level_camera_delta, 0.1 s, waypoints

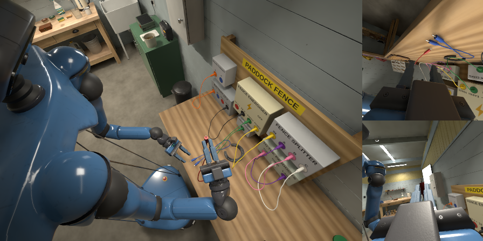R 12 527 246, -20 -50 84, 97 0 23, 11. L -111 916 348, 69 56 -47, 56 0 83, 42. Base. Camera 1024, -13 83 55, 99 15 0

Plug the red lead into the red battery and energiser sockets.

R500440501500497500489 L523554491501502502500 B500500500
